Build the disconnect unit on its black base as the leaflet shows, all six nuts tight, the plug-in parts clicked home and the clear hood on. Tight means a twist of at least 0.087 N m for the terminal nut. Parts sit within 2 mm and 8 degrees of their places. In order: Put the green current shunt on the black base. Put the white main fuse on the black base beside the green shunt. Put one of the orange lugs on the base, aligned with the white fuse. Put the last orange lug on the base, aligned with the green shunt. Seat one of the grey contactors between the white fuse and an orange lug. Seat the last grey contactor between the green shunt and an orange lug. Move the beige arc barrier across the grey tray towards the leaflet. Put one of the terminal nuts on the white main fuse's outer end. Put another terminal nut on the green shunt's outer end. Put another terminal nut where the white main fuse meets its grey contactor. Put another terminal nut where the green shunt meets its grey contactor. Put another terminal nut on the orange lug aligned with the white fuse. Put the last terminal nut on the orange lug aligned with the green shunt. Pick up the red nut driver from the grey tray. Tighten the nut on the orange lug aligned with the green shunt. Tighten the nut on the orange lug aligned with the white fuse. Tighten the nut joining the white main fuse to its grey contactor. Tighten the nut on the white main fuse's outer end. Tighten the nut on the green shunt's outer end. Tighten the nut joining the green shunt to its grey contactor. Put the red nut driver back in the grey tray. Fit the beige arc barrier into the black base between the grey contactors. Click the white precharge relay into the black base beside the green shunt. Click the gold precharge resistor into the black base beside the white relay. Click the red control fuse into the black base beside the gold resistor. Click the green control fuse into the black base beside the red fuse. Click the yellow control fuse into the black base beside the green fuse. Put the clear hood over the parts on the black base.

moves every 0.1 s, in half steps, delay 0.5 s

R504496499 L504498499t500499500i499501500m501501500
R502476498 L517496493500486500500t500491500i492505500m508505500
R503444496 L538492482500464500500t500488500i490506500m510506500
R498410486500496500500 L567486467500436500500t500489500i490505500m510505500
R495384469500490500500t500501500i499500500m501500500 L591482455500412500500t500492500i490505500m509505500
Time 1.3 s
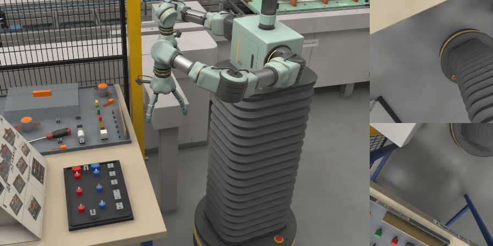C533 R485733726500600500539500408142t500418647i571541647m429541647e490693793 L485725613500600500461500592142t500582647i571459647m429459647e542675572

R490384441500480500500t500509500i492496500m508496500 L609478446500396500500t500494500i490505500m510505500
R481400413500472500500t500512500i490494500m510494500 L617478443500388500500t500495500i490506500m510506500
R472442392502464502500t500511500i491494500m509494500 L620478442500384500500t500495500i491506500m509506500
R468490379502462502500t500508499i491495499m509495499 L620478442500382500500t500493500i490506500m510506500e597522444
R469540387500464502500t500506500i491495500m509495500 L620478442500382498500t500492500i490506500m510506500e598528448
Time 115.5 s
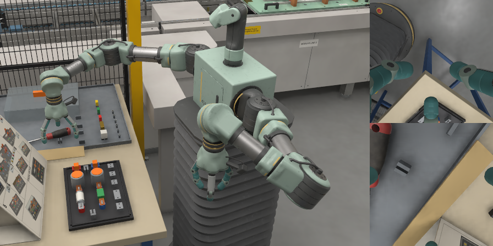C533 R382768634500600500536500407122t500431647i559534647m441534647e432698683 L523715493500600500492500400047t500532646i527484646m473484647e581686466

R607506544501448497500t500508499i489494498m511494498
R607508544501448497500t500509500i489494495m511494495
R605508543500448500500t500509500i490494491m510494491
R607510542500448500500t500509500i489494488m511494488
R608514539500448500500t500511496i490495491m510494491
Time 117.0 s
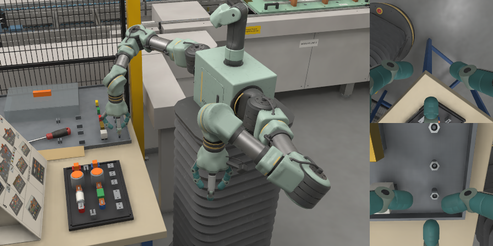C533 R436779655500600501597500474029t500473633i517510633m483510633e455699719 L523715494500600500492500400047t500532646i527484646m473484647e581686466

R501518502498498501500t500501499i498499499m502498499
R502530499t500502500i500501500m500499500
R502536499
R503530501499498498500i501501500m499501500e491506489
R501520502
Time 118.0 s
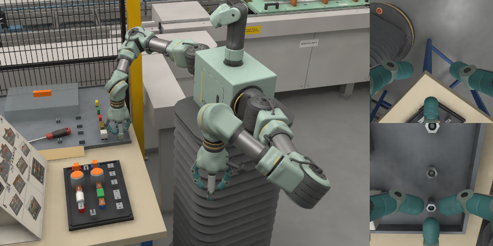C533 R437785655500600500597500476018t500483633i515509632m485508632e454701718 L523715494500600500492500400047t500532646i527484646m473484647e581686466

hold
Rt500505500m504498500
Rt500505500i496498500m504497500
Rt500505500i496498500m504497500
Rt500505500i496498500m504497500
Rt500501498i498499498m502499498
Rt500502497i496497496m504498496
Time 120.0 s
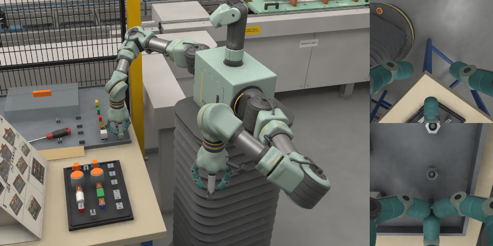C533 R436783655501600500597499477004t500490632i509505632m491505632e454700719 L523715494500600500492500400047t500532646i527484646m473484647e581686466

R459482356e421496370
R476486352e429498365
R487486350
R491488350
R496490349
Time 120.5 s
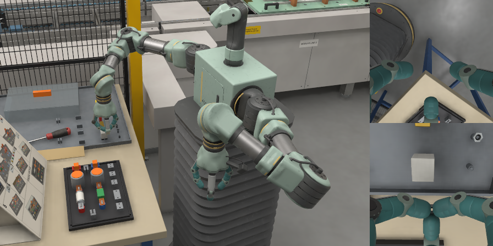C533 R423772639501600500597499476004t500490632i509505632m491505632e443697705 L523715494500600500492500400047t500532646i527484646m473484647e581686466

R497492348
R498492350
R498492350
R498490350
R498490350499502503500
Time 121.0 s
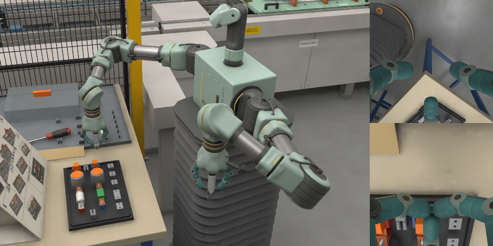C533 R419770609501600500597499476004t500490632i509505632m491505632e431697678 L523715494500600500492500400047t500532646i527484646m473484647e581686466

R498490350
R498492350
R498494350
R498504352
R498518364
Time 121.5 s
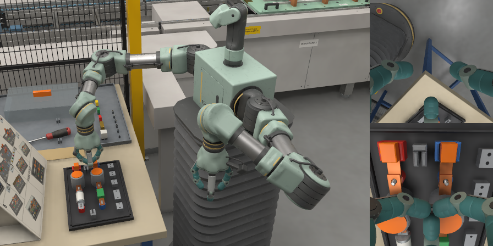C533 R418769579501600500597499475004t500490632i509505632m491505632e428698648 L523715493500600500492500400047t500532646i527484646m473484647e581686466

R500538399
R501552440
R499544474
hold
hold
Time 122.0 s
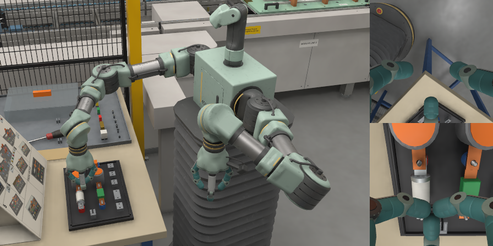C533 R417768552500600501597500475004t500490632i509505632m491506632e433699623 L523715493500600500492500400047t500532646i527484646m473484647e581686466

hold
hold
hold
hold
hold
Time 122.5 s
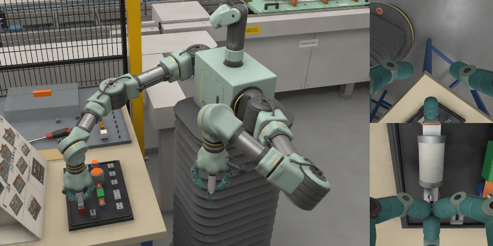C533 R417776541500600500597500475004t500490632i509505632m491506632e442704606 L523715494500600500492500400047t500532646i527484646m473484647e580686466

R502496506
R501496509
hold
hold
hold
hold
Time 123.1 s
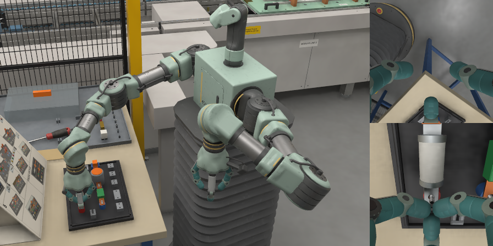C533 R417776541500600500597500475004t500490632i509505632m491506632e442704606 L524715493500600500492500400047t500532646i527484646m473484647e581686466

R502498503499500498500
hold
hold
R502502503499502498500
R502504503
R504508502
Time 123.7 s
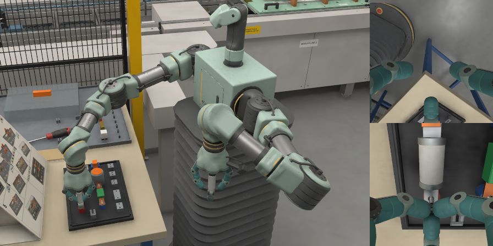C533 R417776541500600500597500475004t500490632i509505632m491506632e442704607 L523715493500600500492500400047t500532646i527484646m473484647e581686466

R502508503500500500500
R502508503
R502506503
R502506503
R502506503
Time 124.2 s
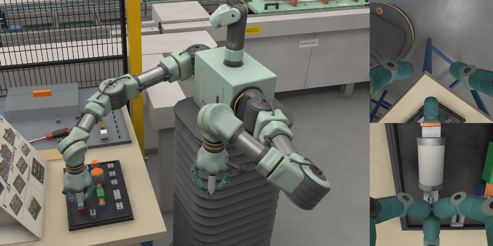C533 R417777541501600500597499474004t500490632i509505632m491506632e442705607 L523715493500600500492500400047t500532646i527484646m473484647e581686466

R502508503i495497495m504497497
R502506503
hold
R502496503
hold
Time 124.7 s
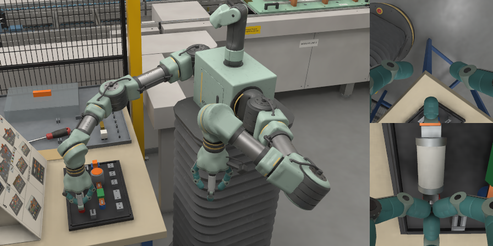C533 R417779541501600500597499474004t500490632i509505632m491506632e442706606 L523715493500600500492500400047t500532646i527484646m473484647e581686466

hold
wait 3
Rt500503499i496497497m503497498
Rt500501499i498499498m501499499
Rt500499500i501500500m499500500
Rt500498500i502501500m498501500
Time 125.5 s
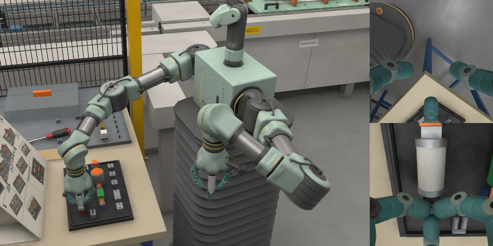C533 R417780541501600500597499474005t500490632i509505632m491505632e442707606 L523715493500600500492500400047t500532646i527484646m473484647e581686466

hold
R503476508t500498500i501501500m499501500
R504450514
R507432543t500499500i500500501m500500501
R513434580t500499500i501501501m499501501
R518452620t500496501i504502501m496502501
R521470643t500496500m496502500
R522486656
R523492658i501501500
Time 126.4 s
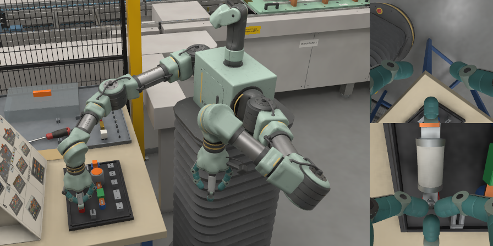C533 R417775542501600500597499474009t500487632i511506632m489506632e440703609 L523716493500600500492500400047t500532646i527484646m473484647e581686466

R523496658
R525498656
R523498658
R523500658
R523498658
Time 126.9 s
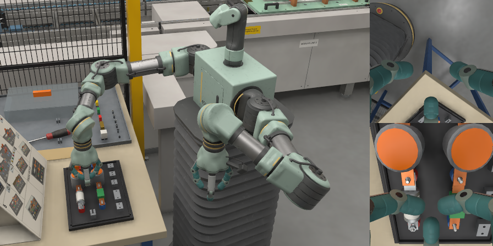C533 R420769565500600499597500474017t500484632i515508633m486508633e431699632 L523715494500600500492500400047t500532646i527484646m473484647e580686466

R523498658
R523498658
R522498656
R522498656
R524498655501498502500
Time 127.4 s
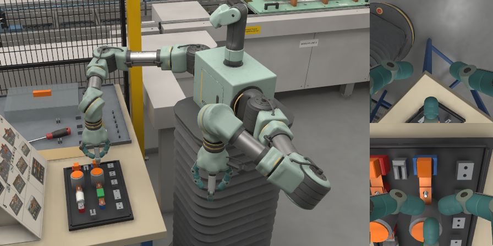C533 R425769598500600499597500474017t500483632i515508633m485508633e429697668 L523715493500600500492500400047t500532646i527484646m473484647e581686466

R524500655
R524500655
R523508653
R522522649
R519542626
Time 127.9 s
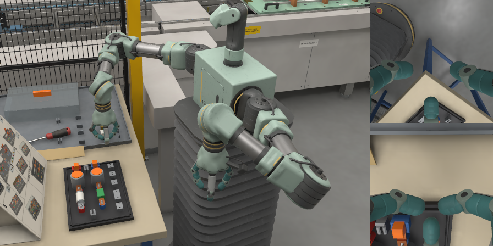C533 R429769629500600499597499474017t500483632i515508633m485508633e439696698 L523715494500600500492500400047t500532646i527484646m473484647e581686466

R516560593
R509556554
R505538526
hold
hold
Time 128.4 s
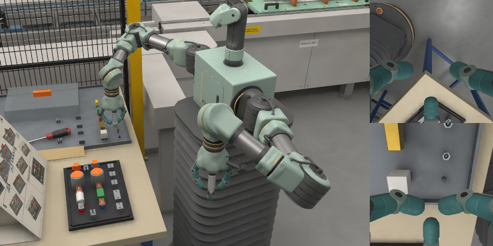C533 R433772658500600499597500475017t500483632i515508633m485508633e458696722 L523715494500600500492500400047t500532646i527484646m473484647e581686466

hold
hold
hold
hold
R502498499
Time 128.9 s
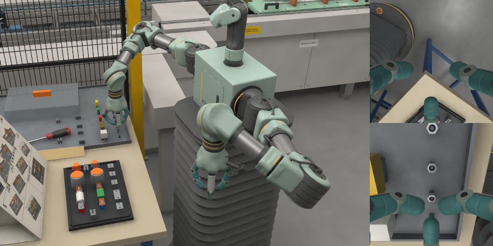C533 R434779665500600500597500475017t500483632i515508633m485508633e462697726 L523715494500600500492500400047t500532646i527484646m473484647e580686466

R501498497
hold
hold
hold
R503512501500498500500
R503524501502496499500
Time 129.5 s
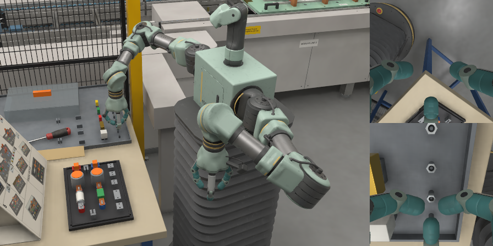C533 R434779665500600500597500475017t500483632i515508633m485508633e462697726 L523715494500600500492500400047t500532646i527484646m473484647e581686466

R504534499502494499500
R503534501
R503524501500498500500
hold
hold
hold
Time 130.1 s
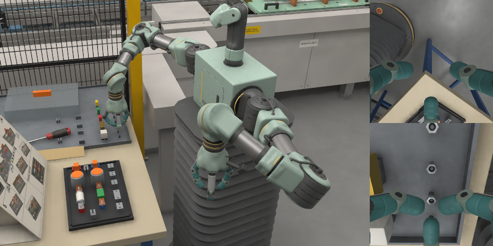C533 R434782665500600500597500477017t500483632i515508633m485508633e461698724 L523715494500600500492500400047t500532646i527484646m473484647e581686466

R503498501
Rt500505500i495497500m504498500
hold
Rt500505500m504498500
Rt500504501i495497500m504497500
Rt500504500i495497500m504497500
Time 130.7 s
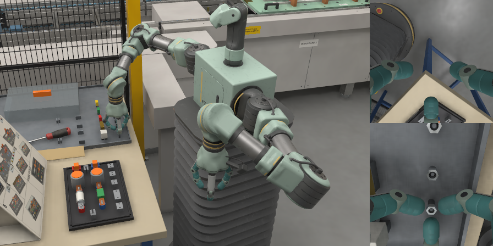C533 R434785665500600500597500477017t500483632i515508633m485508633e460699724 L523715494500600500492500400047t500532646i527484646m473484647e581686466

Rt500499500i499500500m502499500
Rt500501498i497498497m503499497
Rt500503497i495497495m505498496
hold
Ri496498497m503498497
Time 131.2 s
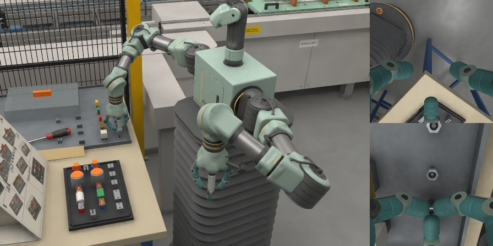C533 R434785665500600500597500477005t500490633i509505634m490506633e460699724 L523715494500600500492500400047t500532646i527484646m473484647e581686466

Ri496497497m504498497
Rt500504498i495497496m504497497
hold
hold
R501472494
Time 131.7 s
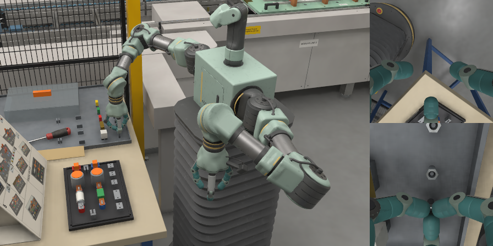C533 R434785665500600500597500477005t500489632i508505633m491505632e460699724 L523715494500600500492500400047t500532646i527484646m473484647e581686466

R501448483
R501432447500498500500e469482475
R501438408500496500500e438486443
R503454375
R502468359500496500500
R503478354500494500500
R504484351
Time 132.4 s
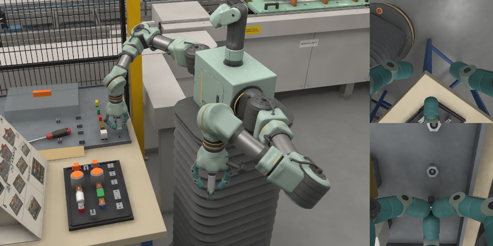C533 R434781663500600500597500477004t500490632i508505632m491505632e460698724 L523715494500600500492500400047t500532646i527484646m473484647e580686466

R504486351500494500500
R504488351
R504486351498494501500e438500354
R503488354498494501500e450500353
R502486352498494501500
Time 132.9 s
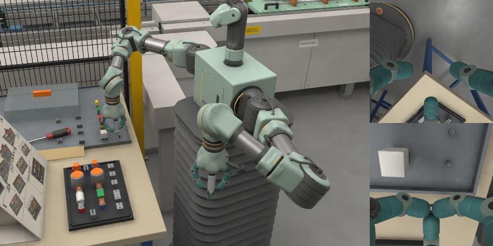C533 R434774639500600500598500480004t500490632i508505632m491505632e442698704 L523715494500600500492500400047t500532646i527484646m473484647e580686466

R502486352498494501500
R502486352
R503486354497494499500
R502486355
R502486355500494500500
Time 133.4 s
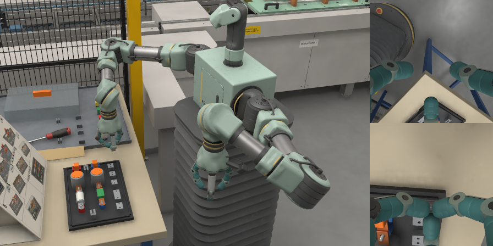C533 R434772610500600501599500484004t500490632i508505632m491505632e430699675 L523715494500600500492500400047t500532646i527484646m473484647e581686466

R502488355500494500500
R502492355
R504502358498494501500t500504497i496496497
R503514368
R504534401
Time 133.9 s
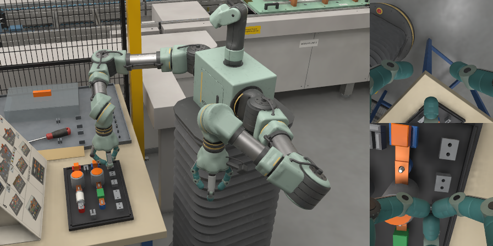C533 R434770583501600500599500487004t500490632i508505632m491505632e428699652 L523715493500600500492500400047t500532646i527484646m473484647e581686466

R502548438498498501500
R499542474
R501526494
hold
hold
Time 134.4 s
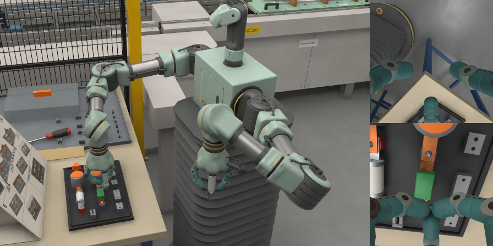C533 R434769554501600501600499491004t500489632i508505632m491505632e433699624 L523716493500600500492500400047t500532646i527484646m473484647e581686466

hold
hold
hold
Ri496497497m503496497
R499496506
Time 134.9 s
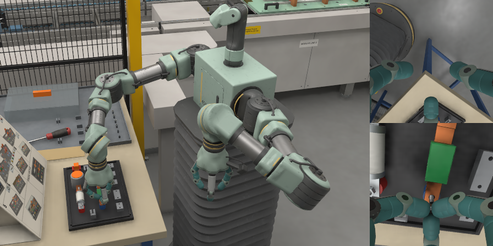C533 R434776546500600500600500492004t500489632i508504632m491505632e437704615 L523715494500600500492500400047t500532646i527484646m473484647e580686466

hold
hold
hold
hold
hold
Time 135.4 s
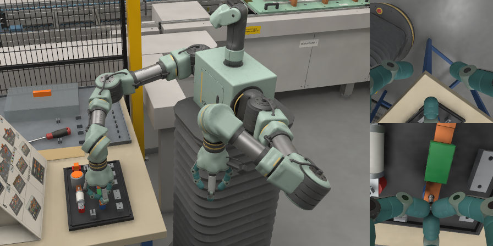C533 R434776546500600500600500492004t500489632i508504632m491505632e437704615 L523715493500600500492500400047t500532646i527484646m473484647e581686466

R503498501
R503500501
R504502502
R502506503
R501508504t500505496m504498498
R501508504
R501508504
R502508503
